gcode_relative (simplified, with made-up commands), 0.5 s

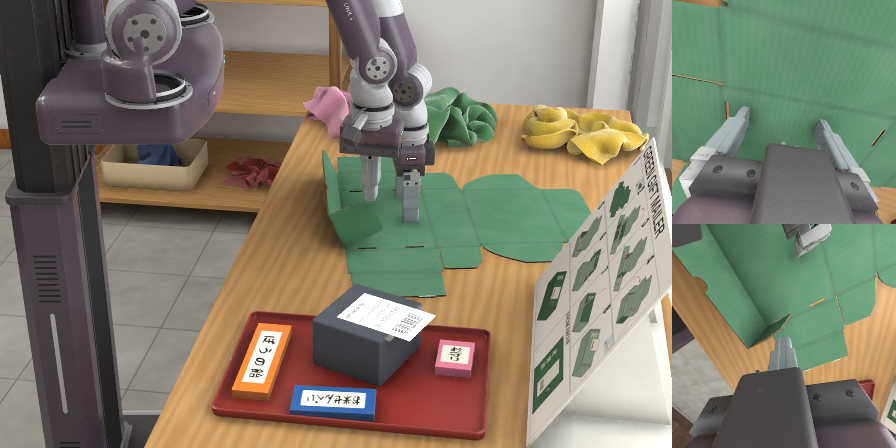R 397 -124 112, -1 1 -100, 97 -22 -1, 0. L 469 32 15, 0 0 -100, 5 -100 0, 94. Base. Camera 325 -1778 896, 1 89 -45, 100 -1 0

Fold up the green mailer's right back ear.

T1 G91 G1 X76.8 Y-52.0 Z-19.0 A-0.2 B0.0 C-36.2 S0.0
T2 G91 G1 X0.3 Y-0.3 Z-0.2
